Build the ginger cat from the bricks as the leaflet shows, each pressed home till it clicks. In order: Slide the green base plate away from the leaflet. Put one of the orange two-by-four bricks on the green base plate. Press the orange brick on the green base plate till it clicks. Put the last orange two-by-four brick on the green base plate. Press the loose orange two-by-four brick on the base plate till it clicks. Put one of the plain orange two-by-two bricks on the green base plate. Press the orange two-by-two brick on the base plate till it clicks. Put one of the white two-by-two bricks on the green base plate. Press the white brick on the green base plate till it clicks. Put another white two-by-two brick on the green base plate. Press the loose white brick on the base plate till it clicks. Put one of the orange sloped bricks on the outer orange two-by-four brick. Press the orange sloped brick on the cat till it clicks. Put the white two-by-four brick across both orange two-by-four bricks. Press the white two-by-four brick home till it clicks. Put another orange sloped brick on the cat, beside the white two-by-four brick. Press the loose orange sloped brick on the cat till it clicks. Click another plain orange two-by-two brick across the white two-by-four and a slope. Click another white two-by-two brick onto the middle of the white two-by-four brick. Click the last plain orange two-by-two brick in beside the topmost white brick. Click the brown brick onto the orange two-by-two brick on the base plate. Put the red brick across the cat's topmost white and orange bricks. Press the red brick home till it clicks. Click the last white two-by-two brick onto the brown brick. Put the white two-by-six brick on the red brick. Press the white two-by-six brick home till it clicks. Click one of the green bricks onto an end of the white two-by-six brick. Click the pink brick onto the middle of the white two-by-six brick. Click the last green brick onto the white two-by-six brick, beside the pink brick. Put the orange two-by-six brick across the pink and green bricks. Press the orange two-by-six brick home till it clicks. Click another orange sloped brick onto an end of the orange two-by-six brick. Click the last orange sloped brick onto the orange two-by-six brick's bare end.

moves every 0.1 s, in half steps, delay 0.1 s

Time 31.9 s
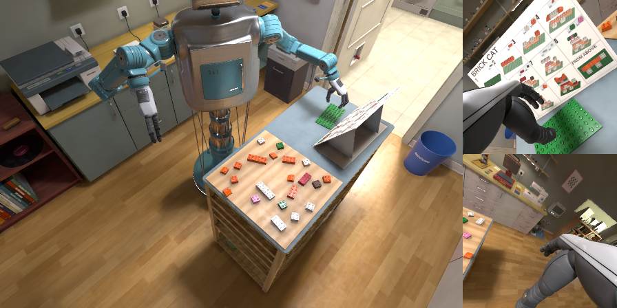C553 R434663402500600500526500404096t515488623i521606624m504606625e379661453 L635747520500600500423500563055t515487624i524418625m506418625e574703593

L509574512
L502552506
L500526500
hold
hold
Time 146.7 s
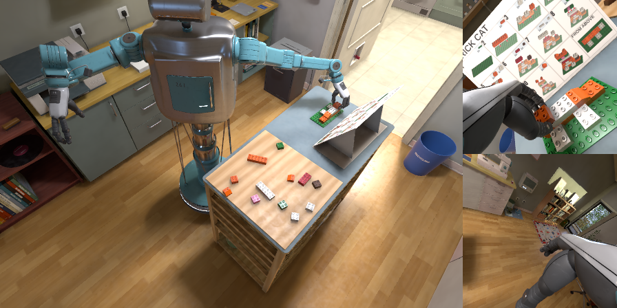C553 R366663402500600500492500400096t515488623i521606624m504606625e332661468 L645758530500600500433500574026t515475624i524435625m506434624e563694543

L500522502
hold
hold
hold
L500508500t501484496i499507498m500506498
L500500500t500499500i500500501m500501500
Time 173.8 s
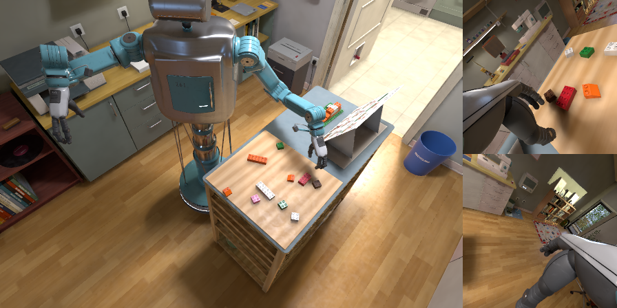C553 R367663402500600500492500400096t515488623i521606624m504606625e332661468 L593752426500600501463499593053t515487624i524420626m507419625e554719514

L515516403500508500500
L510524431500506498500
L506530464498504498500
L501522488
hold
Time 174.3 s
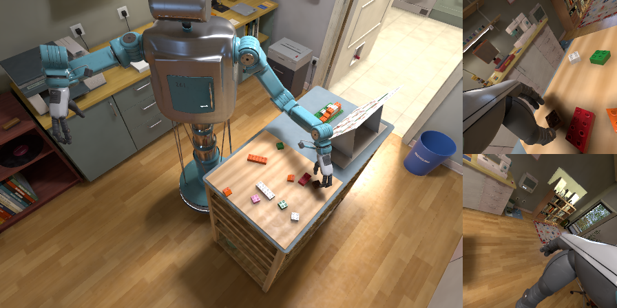C553 R367663402500600500492500400096t515488623i521606624m504606625e332661468 L596758408500600501469500595053t515487624i524420626m507419625e558717495

hold
L500500500
hold
L500508500t500495501i500505500m500505500
L500526500
L498538500t500495500i500505499m500505500
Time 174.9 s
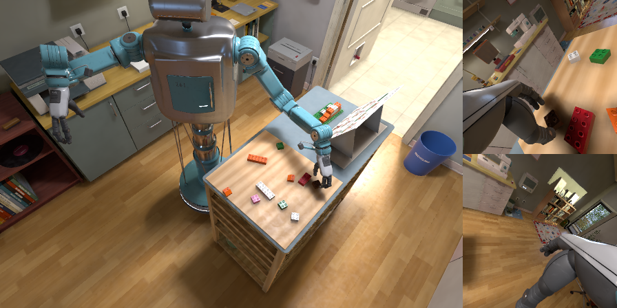C553 R367663402500600500492500400096t515488623i521606624m504606625e332661468 L596759408500600500469500595048t515485624i524422626m507422625e558718495

L498538500t500495500i500506500m500505500
L500530500500498500500t500496500i500506500m500505500
L500520500t500496500i500505500m500505500
L500512502t500495500i500506500m500505500
Lt500495500i500506500m500505500
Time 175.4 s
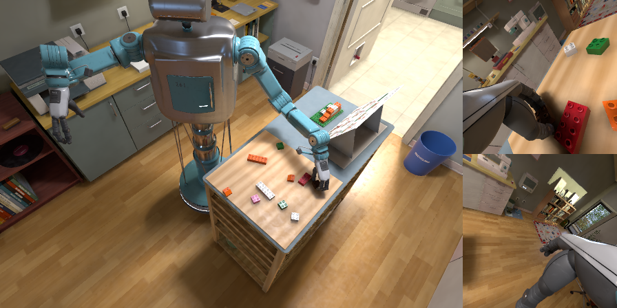C553 R367663402500600500492500400096t515488623i521606624m504606625e332661468 L595767408500600500468500595033t515478625i524431626m507430625e556719495

Lt500495500i500506500m500505500
Lt500498499i500502499m500501499
Lt500493498i500503499m500502499
Lt501490498i499504499m500503499
L500490500
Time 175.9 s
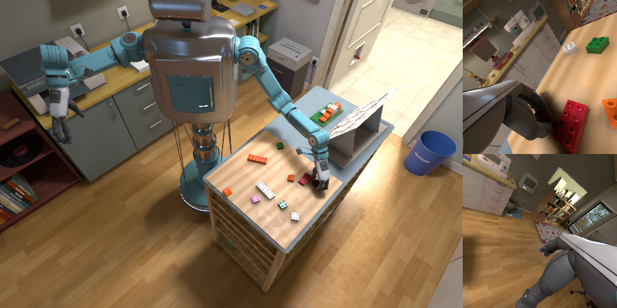C553 R367663402500600500492500400096t515488623i521606624m504606625e332661468 L596767408500600500468500595029t515476624i524434626m507432625e556719495

L500470500
L497450512m499504498
L490440539500496500500i500505498
L482446567500492500500
L477466589500490502500
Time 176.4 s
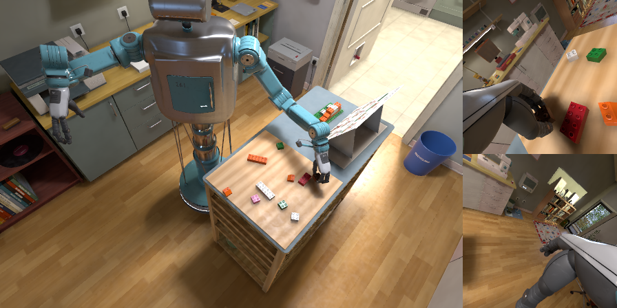C553 R367663402500600500492500400096t515488623i521606624m504606625e332661468 L594757413501600500466500594028t515476625i524433625m506433625e557718499

L477480603500490502500
L482486607500490500500
L488488609502488500500e455500587
L494490608502488502500
L500490608500488502500
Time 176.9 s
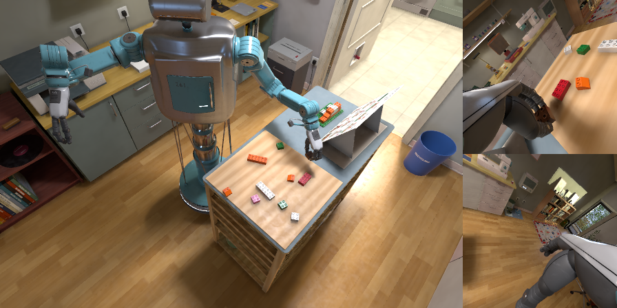C553 R367663402500600500492500400096t515488623i521606624m504606625e332661468 L590752441500600500457500590028t515476625i524434625m506433625e548720522

L508492608500488500500
L518492607502488500500
L526492607502488500500
L533494602500488500500
L541494600500488500500
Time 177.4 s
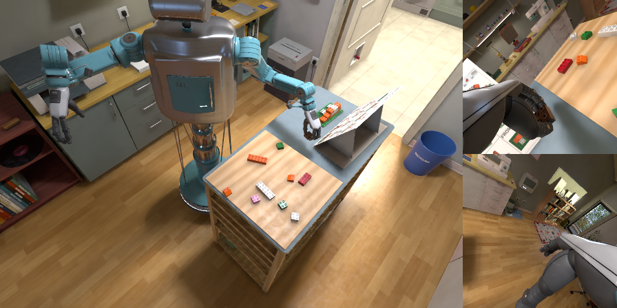C553 R367663402500600500492500400096t515488623i521606624m504606625e332661468 L594749470500600500447500585028t515476625i524434625m506433625e537713543

L549494598500488500500e488472537
L555496595502488500500e497474528
L563498589502490500500e507474522
L569498586500490500500
L572502582500490500500
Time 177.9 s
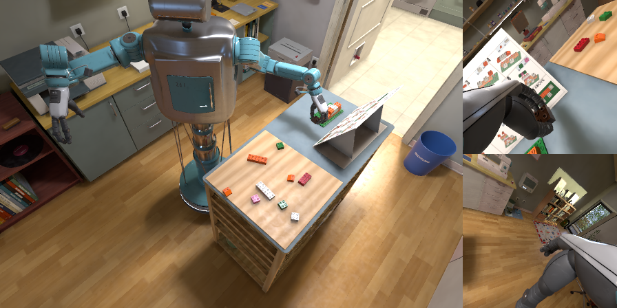C553 R367663402500600500492500400096t515488623i521606624m504606625e332661468 L608748495500600500439500579028t515476625i524434625m506433625e535706553

L574506578500490500500
L563524561502492500500
L542550540
L521562519
L508552508
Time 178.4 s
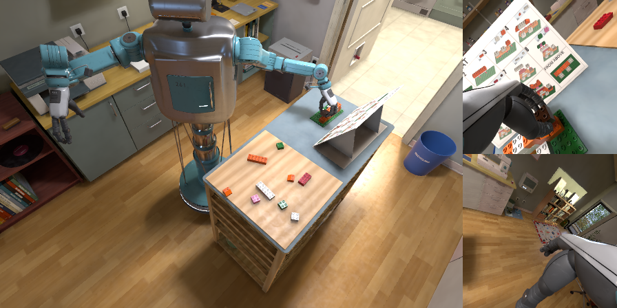C553 R367663402500600500492500400096t515488623i521606624m504606625e332661468 L623755511499600500434499575028t515476625i524434625m506433625e542702552

L502534502
hold
hold
hold
hold
L502502504500498500500
